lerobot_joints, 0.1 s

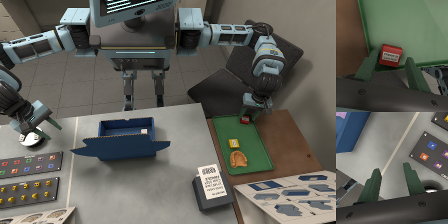R joints 127 64 -80 103 105 -88 -7, 514 -305 957, 9 28 -95, 76 -64 -12, 40. L joints 116 94 -81 111 91 -84 4, 414 515 871, 13 -4 -99, -24 -97 0, 49. Torso joints 330. Base. Camera 848 93 1607, -54 6 -84, 5 100 4
{"right_j1.pos": 127.1, "right_j2.pos": 63.5, "right_j3.pos": -80.2, "right_j4.pos": 103.5, "right_j5.pos": 104.6, "right_j6.pos": -88.5, "right_j7.pos": -6.9, "right_grip.pos": 36, "left_j1.pos": 115.8, "left_j2.pos": 93.9, "left_j3.pos": -81.3, "left_j4.pos": 111.3, "left_j5.pos": 91.0, "left_j6.pos": -84.1, "left_j7.pos": 3.6, "left_grip.pos": 45, "t1.pos": 329.8, "forward.pos": 0.0, "left.pos": 0.0, "turn_left.pos": 0.0}

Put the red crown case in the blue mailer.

{"right_j1.pos": 127.1, "right_j2.pos": 63.6, "right_j3.pos": -80.1, "right_j4.pos": 103.5, "right_j5.pos": 104.6, "right_j6.pos": -88.5, "right_j7.pos": -6.9, "right_grip.pos": 36, "left_j1.pos": 113.6, "left_j2.pos": 93.4, "left_j3.pos": -82.8, "left_j4.pos": 111.0, "left_j5.pos": 89.6, "left_j6.pos": -80.5, "left_j7.pos": 3.8, "left_grip.pos": 45, "t1.pos": 329.8, "forward.pos": -0.1, "left.pos": -0.1, "turn_left.pos": 0.0}
